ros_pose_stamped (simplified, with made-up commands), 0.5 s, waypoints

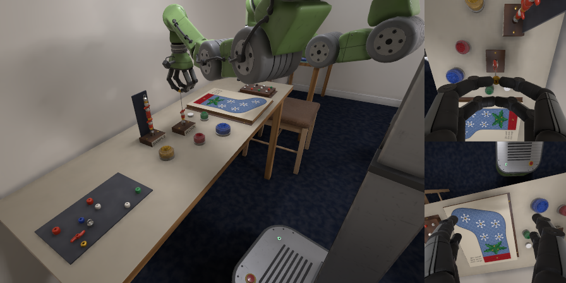R 451 -248 206, 0 0 -100, 0 100 0, 126, tips 18 -74 147, 18 74 147, -18 74 147, -18 -74 147. L 605 15 173, 0 0 -100, 99 17 0, 7, tips 18 13 130, 18 -11 131, -18 -6 129, -18 6 129. Base. Camera -62 567 495, 57 -61 -55, -74 -67 -2
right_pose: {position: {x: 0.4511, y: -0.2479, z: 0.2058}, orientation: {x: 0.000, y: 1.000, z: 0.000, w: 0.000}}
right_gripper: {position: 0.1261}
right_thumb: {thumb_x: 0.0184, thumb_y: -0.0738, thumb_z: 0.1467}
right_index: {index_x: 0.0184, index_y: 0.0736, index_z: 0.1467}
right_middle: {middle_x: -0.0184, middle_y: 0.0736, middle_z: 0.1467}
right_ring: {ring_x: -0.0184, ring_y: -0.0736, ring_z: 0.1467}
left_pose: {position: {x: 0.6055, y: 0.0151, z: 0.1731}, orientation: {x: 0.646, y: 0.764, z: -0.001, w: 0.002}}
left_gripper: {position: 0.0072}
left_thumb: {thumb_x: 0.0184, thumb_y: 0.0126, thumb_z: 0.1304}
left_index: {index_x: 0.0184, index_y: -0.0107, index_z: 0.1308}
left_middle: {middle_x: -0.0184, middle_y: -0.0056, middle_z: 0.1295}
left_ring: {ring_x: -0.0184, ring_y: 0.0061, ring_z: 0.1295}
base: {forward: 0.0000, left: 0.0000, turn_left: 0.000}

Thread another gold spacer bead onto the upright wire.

right_pose: {position: {x: 0.4513, y: -0.2480, z: 0.2057}, orientation: {x: 0.000, y: 1.000, z: 0.000, w: 0.000}}
left_pose: {position: {x: 0.6051, y: 0.0162, z: 0.1694}, orientation: {x: 0.646, y: 0.763, z: -0.001, w: 0.001}}
left_gripper: {position: 0.0000}
left_thumb: {thumb_x: 0.0184, thumb_y: 0.0050, thumb_z: 0.1256}
left_index: {index_x: 0.0184, index_y: 0.0020, index_z: 0.1237}
left_middle: {middle_x: -0.0184, middle_y: 0.0054, middle_z: 0.1226}
left_ring: {ring_x: -0.0184, ring_y: -0.0044, ring_z: 0.1227}
